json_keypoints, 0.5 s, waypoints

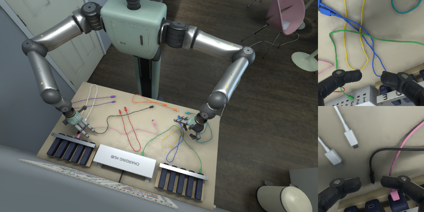R 583 -236 47, 15 0 -99, 29 95 5, 26, tips 0 -23 129, 23 103 129, 0 21 131, -23 102 129. L 464 440 138, 20 -15 -97, 63 78 0, 25, tips 0 23 129, 23 -103 129, 0 -20 131, -23 -103 129. Base. Camera 768 305 966, -46 -8 -89, -26 96 5
{"right": {"points": [565.1, -236.5, 165.6, 576.7, -258.0, 45.9, 590.2, -214.3, 48.2], "thumb": [0.0, -22.6, 128.7], "index": [23.0, 102.9, 128.7], "middle": [0.0, 20.9, 130.8], "ring": [-23.0, 102.4, 128.9]}, "left": {"points": [440.7, 458.7, 253.7, 478.6, 457.7, 137.7, 450.2, 422.7, 137.4], "thumb": [0.0, 22.6, 128.9], "index": [23.0, -102.6, 129.2], "middle": [0.0, -20.2, 130.9], "ring": [-23.0, -102.6, 128.9]}, "base": [0.0, 0.0, 0.000]}

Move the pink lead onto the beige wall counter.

{"right": {"points": [565.6, -234.0, 130.6, 579.0, -248.1, 11.0, 589.9, -216.2, 13.2], "thumb": [0.0, -17.1, 128.9], "index": [23.0, 102.1, 129.3], "middle": [0.0, 14.4, 130.9], "ring": [-23.0, 101.9, 129.4]}, "left": {"points": [441.0, 458.1, 253.8, 479.0, 457.1, 137.8, 450.4, 421.9, 137.5], "thumb": [0.0, 22.5, 128.9], "index": [23.0, -102.8, 129.1], "middle": [0.0, -20.3, 130.8], "ring": [-23.0, -103.0, 128.5]}, "base": [0.1, -0.1, 0.000]}
